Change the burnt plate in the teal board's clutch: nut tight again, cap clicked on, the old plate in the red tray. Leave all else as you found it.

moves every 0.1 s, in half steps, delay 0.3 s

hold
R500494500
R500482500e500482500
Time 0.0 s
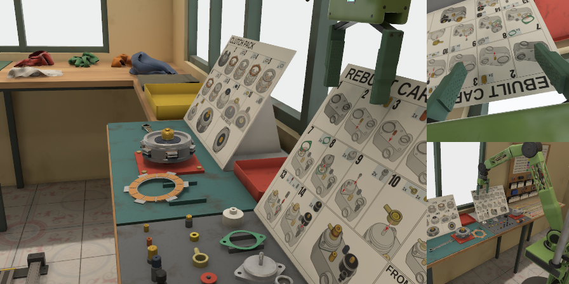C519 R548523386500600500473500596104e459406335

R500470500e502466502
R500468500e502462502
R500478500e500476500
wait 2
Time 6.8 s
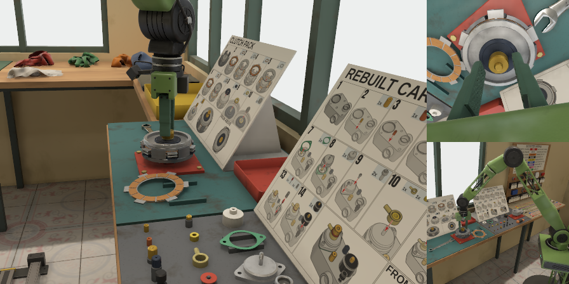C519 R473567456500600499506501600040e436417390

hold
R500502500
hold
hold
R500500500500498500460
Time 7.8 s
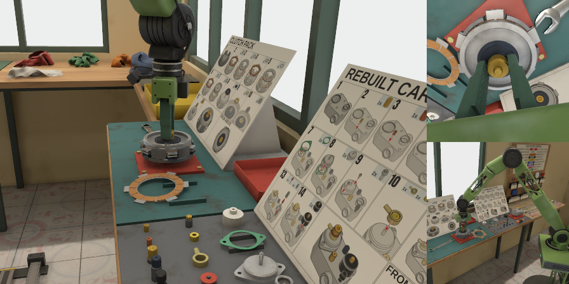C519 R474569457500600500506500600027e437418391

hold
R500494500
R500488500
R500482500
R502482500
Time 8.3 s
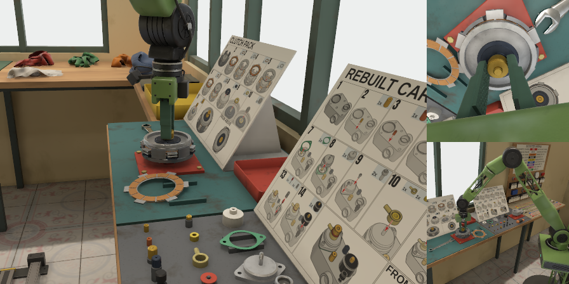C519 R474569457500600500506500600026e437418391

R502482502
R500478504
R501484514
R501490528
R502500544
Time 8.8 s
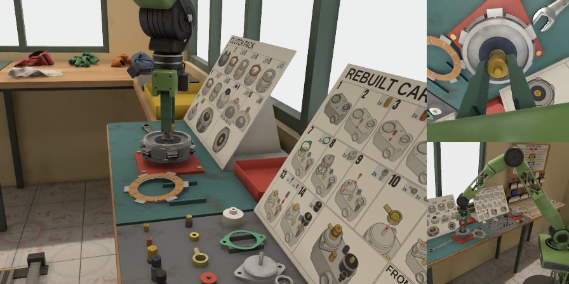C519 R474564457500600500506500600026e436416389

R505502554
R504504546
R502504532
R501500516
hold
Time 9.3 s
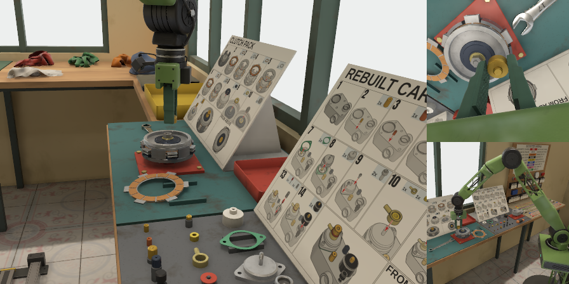C519 R474563467500600499506501600026e435419392

hold
hold
R500504506502498498500
R501510516502492498500
R502522532500480500500
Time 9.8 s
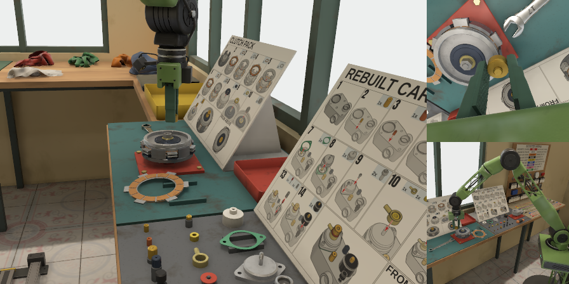C519 R475563470500600500506500600026e435421395

R502530546498470500500
R503538560500464500500
R501542566502460500500
R503546558500464500500
R502544544500472500500
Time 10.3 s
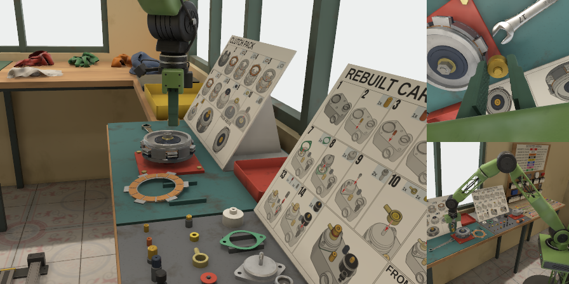C519 R475568477500600500489501599026e436426400

R501544526502484500500
R501546512502492500500
R500540502
R500526500
R500510500
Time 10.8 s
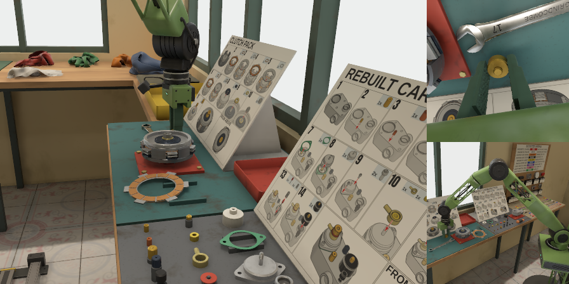C519 R475580489500600500465500594026e438438412

hold
hold
R500500500500500500510
hold
hold
hold
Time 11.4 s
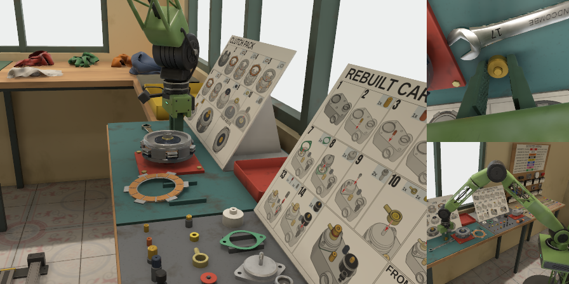C519 R475585489500600500464500593026e440441414

hold
R500490500
R498476500500502500500
R496460502500510500500
R492454504500522500500
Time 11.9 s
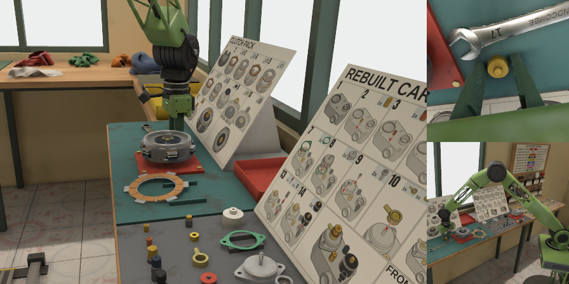C519 R475585489500600500464500593036e440441414

R486460509500540500500
R481472513500558500517
R475484517498568500500
R473488517500574500500
R473492517500576500500
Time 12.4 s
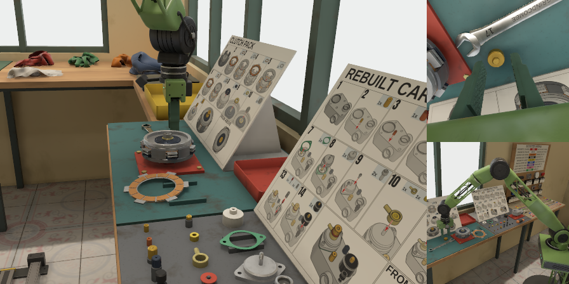C519 R473575491500600500486500599037e437436411

R475492515500578500500
R473492517500578500500
R473492517500576500500
R475492517500572500500
R479492515500566500500
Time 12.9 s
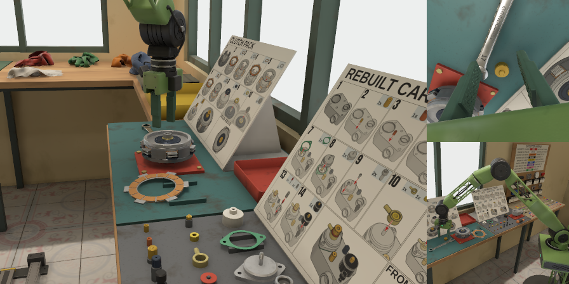C519 R466572495500600500553500585053e432436413

R483494511500548500500
R488496507500530500500
R494500502500514500500
hold
hold
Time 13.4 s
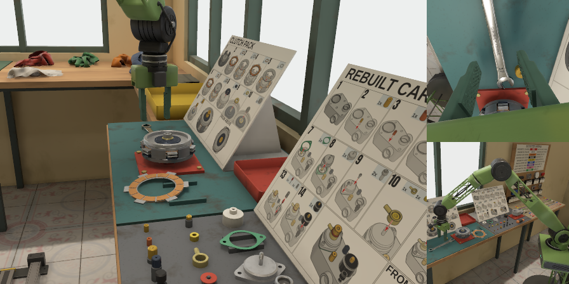C519 R460570499500600499590500543053e428436414

hold
R500492500
R500484500
R502490500502500500500
R502508502502500500471
R500534502
R500554500
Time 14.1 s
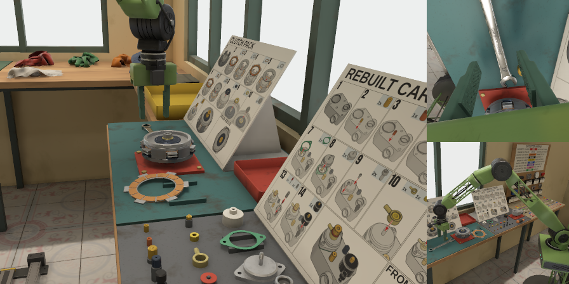C519 R460569499500600499592500540053e427435414

R502564500
R502564500
R500548502
R500528500
R500514500
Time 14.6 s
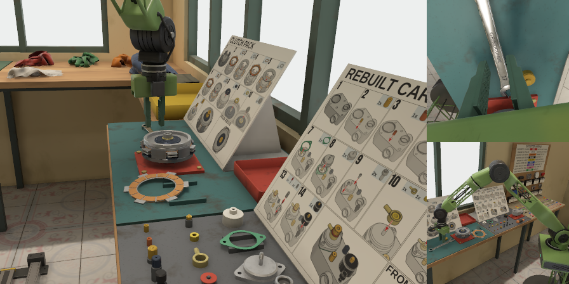C519 R460578499500600500592500540024e429439417

hold
hold
R500500500500500500475
hold
hold
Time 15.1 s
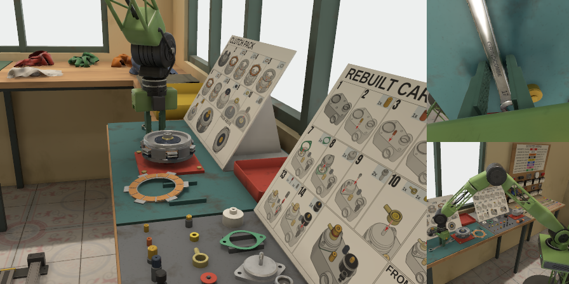C519 R460586499500600500592500540024e430443420

hold
hold
hold
hold
hold
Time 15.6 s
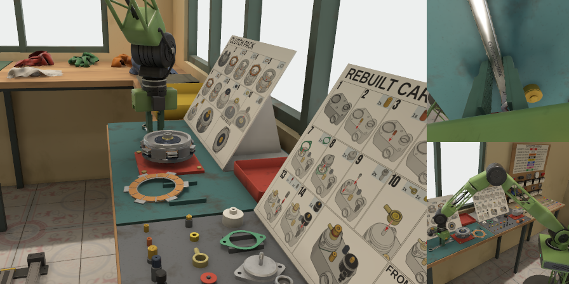C519 R460586499500600500592500540017e430444420

R500488500
R500474500
R498448498
R498430498
R497422490500498500500
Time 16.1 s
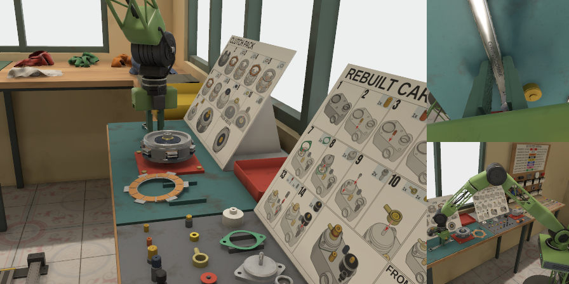C519 R460584499500600500592500540016e430443420

R495432480500496500500
R490454464498492500500
R486478453498490500500
R483502445500490500500
R483516441500490500500
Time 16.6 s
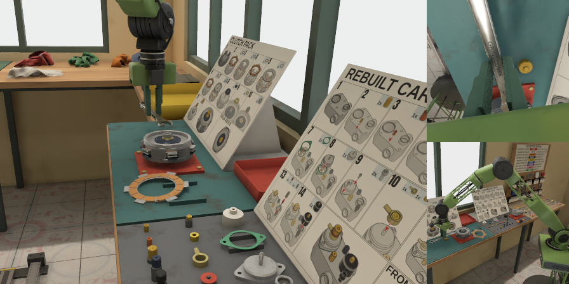C519 R459567496500600501591500542016e427433412

R489518450500490500500
R500512466
R511506475
R517502479
R517498483
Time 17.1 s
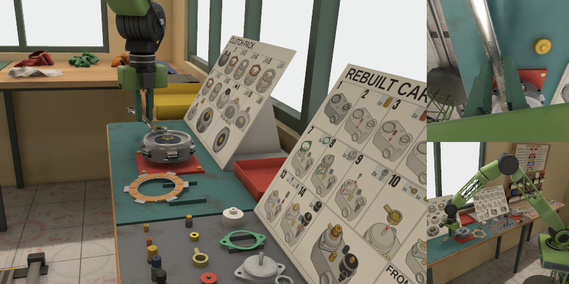C519 R456569483500600501587499550016e425426405

R513498487
hold
hold
hold
R504500496
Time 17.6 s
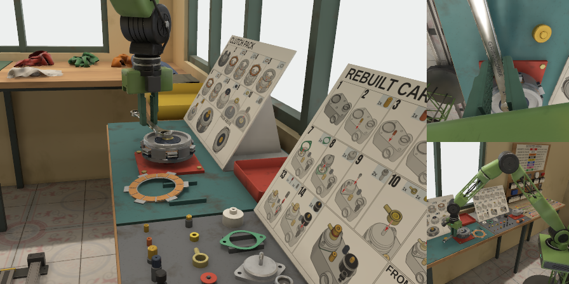C519 R460569478500600500587500550016e428424402

R508500494
R508498492
R506498492500498500500
R500498492500490500500
R491500490500482500500
R479498481500464500500
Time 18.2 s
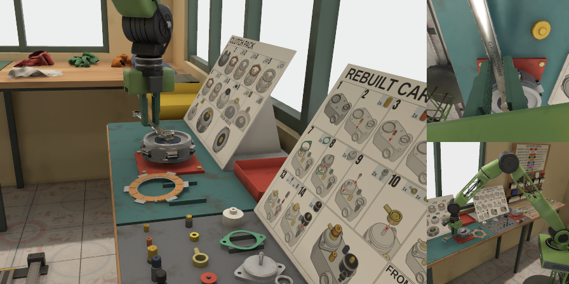C519 R461569477500600500587500550016e429424402

R469498472498446500500
R466498460498434500500
R467500452498426500500
R473498443498422500500
R481498441498422500500
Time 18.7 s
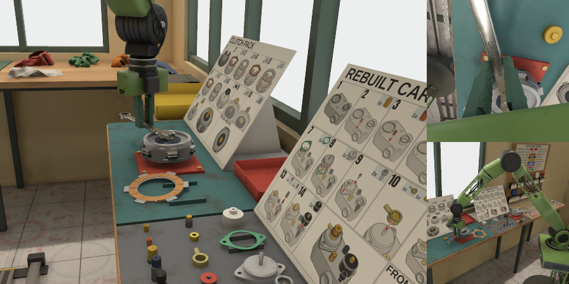C519 R457569473500600501571499571016e426421400

R491498438498424500500
R501498438498424500500
R511498437498424498500
R517498441498424498500
R523498447498430498500
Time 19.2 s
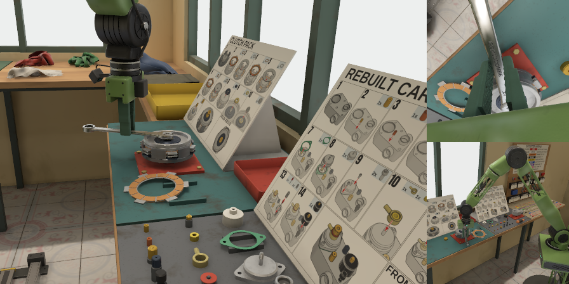C519 R450569458500600501508499600016e424414392

R524498457498440498500
R521498471500458498500
R513498483500474500500
R508498492498488500500
hold
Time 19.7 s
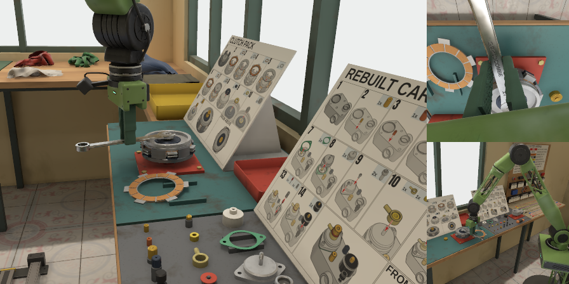C519 R455569443500600500445500584016e426410385

R500500500
hold
hold
R498500502500504500500
R496500504500506500500
R496500506500508500500
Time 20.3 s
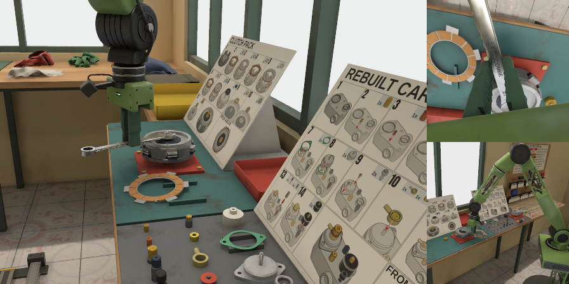C519 R456569441500600500436500576016e428410384

R496498504502508500500
R490498495
R485498481
R479498473
R476498471
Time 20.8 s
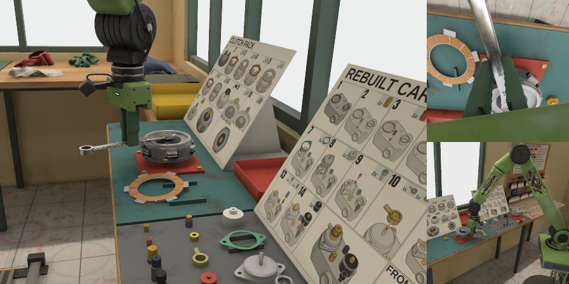C519 R456569442500600500440500580016e427410384

R483488481
R494478494498504500500
R501476512498514500500
R504482530500526500500
R507490554500542500500
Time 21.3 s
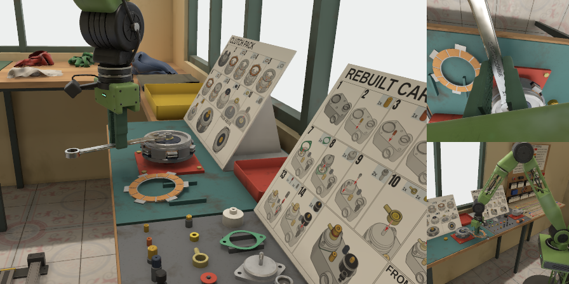C519 R451568436500600501440500580016e424407381

R510494572500556500500
R512498587500568500500
R513498593502574500500
R513496595502576500500
R513496595502576500500
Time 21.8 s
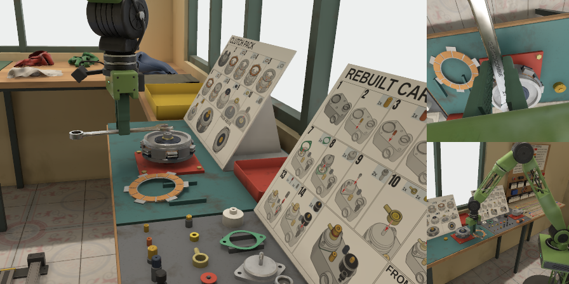C519 R452564447500600499467501595016e423408384

R513496595500576500500
R513498595500576500500
R513496595502576498500
R515498595502578498500
R512510585500568500500
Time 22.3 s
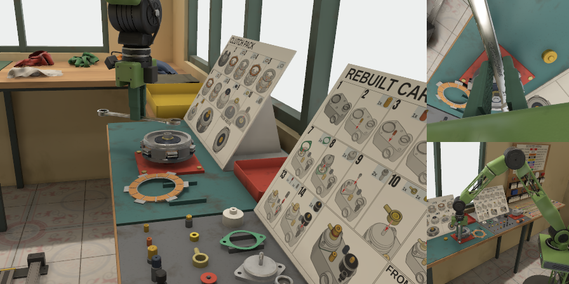C519 R455563472499600499536501593016e424418397

R510526570500556500500
R507546552502542500500
R504566534502528500500
R503576518500516500500
R502574508
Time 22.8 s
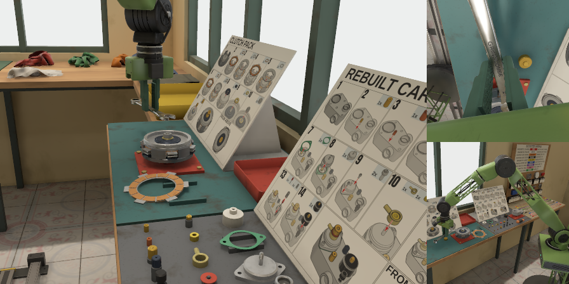C519 R458565495500600499585501552016e426431410

R500558502
R500538500
R500516498
hold
R500500500
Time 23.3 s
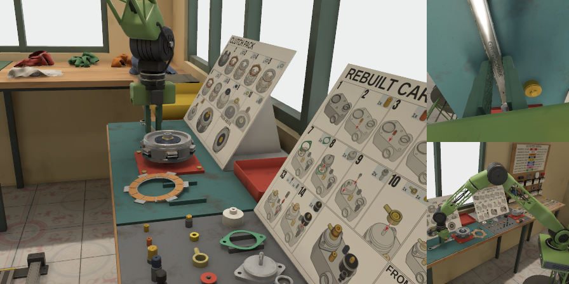C519 R459583500500600499592501540016e429443420

hold
R500502500500500498510
R500500498500500498507
R500500498
hold
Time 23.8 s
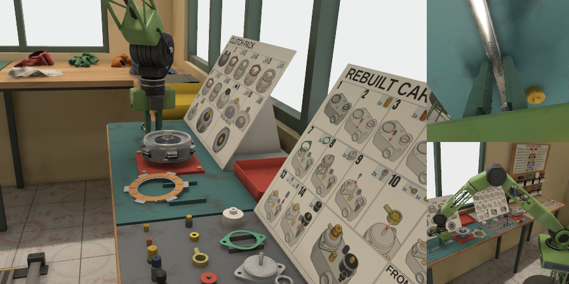C519 R459586500500600500592500540016e429444421

hold
R500492500
R500482500
R502466494
R505452484
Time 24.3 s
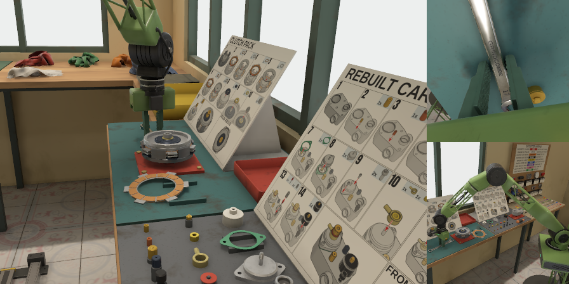C519 R459586500500600500592500540024e429444421

R512452465
R517458447
R524468429500502502500
R528470414
R531474406
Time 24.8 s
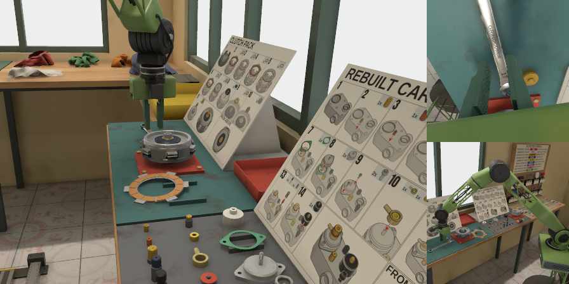C519 R460576496501600500592499540024e429437415

R531474406
R531476410498502500500
R528476414
R522480429
R517486447
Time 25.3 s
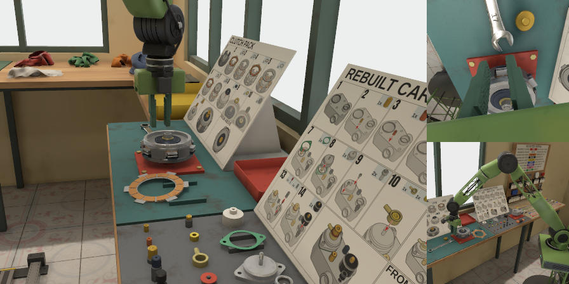C519 R468569474500600501592500539024e433424400

R512504467
R505518484
R502522494
R502522498
R500514500
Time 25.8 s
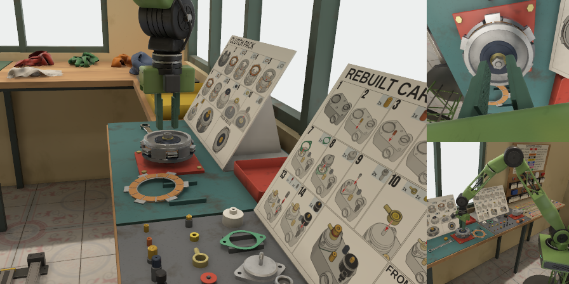C519 R473565457500600500592500538024e436417389

R500508500
hold
hold
R500500500500500500476
hold
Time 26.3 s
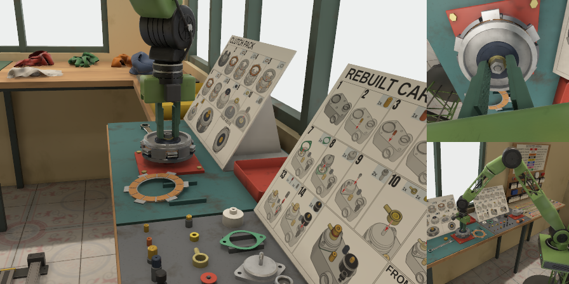C519 R474569457500600500592500538024e437418391

hold
hold
hold
hold
hold
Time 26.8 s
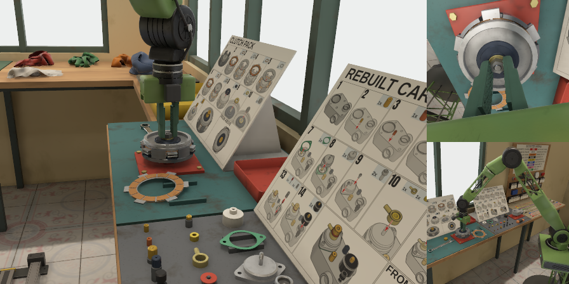C519 R474569456500600500592500538016e437418391

R500500502500488500500
R500500502500470500500
R500500502502448500500
R500500502502432500500
R500500502500422500500
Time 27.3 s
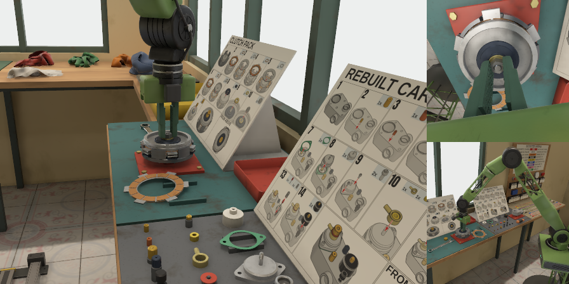C519 R474569456500600500591500541015e437418391

R500500502500420500500
R500500500502420500500
R500500500502420500500
R500500500500420500500
R500500500500420500500
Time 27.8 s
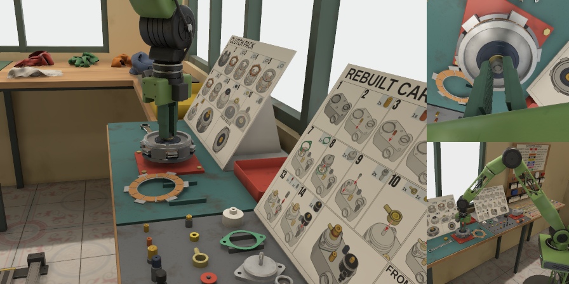C519 R474569457500600500551500586015e437418391

R500500500500420500500
R500500500500420500500
R500500500500420500500
R500500500500420500500
R500500500500422500500
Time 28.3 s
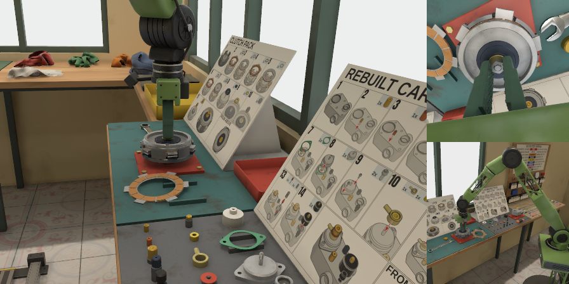C519 R474569457500600500479500598015e437418391

R500500500500422500500
R500500500500420500500
R500500500500420500500
R500500500500420500500
R500500500500420500500
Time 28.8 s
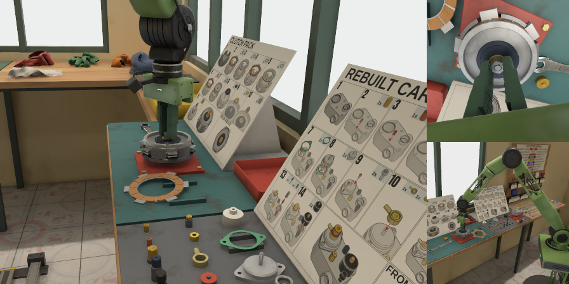C519 R474569457500600500418500558015e437418391

R500500500500420500500
R500500500500420500500
R500500500500420500500
R500500500500420500500
R500500500500420500500
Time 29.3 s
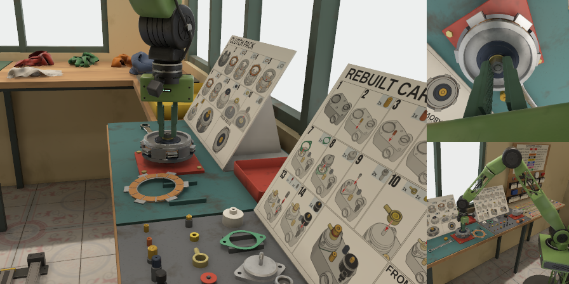C519 R474569457500600500400500494015e437418391

R502500500500420500500
R502500500500420500500
R502500500500422500500
R502500500500422500500
R502500500500420500500
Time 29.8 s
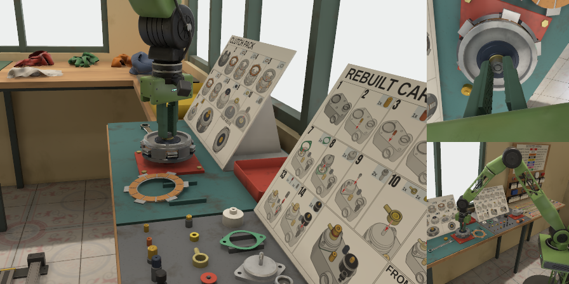C519 R474569457500600500436500423015e437418391

R502500500500420500500
R502500500500420500500
R502500500500420500500
R502500500500420500500
R502500500500432500500
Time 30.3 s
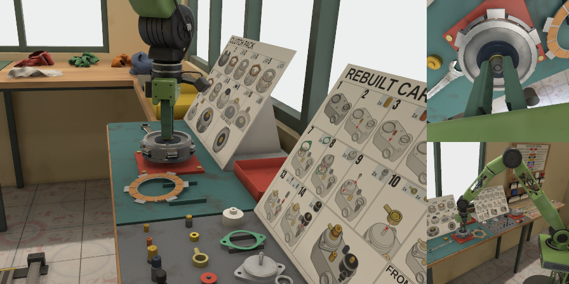C519 R473569457500600500505500400015e437418391

R502500500500446500500
R502500500500466500500
hold
hold
R502500500500500500510
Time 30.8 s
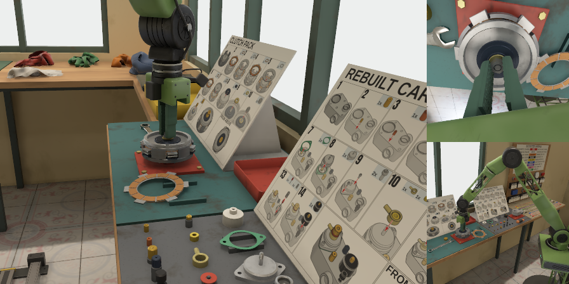C519 R474569457500600500565500424015e437418391

R502500500500500500509
hold
hold
R500500500500502498500
R500500500500514500500
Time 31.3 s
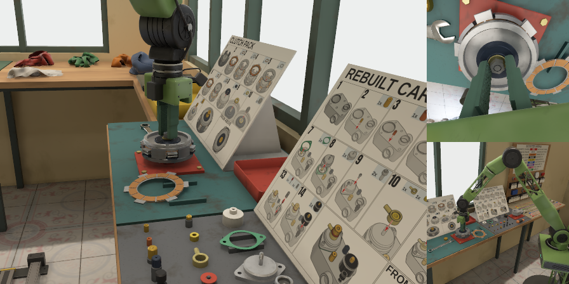C519 R474569456500600500569500428025e437418391

R498500500500532500500
R500500500500554500500
R500500500500572500500
R500500500500580500500
R500500500500582500500
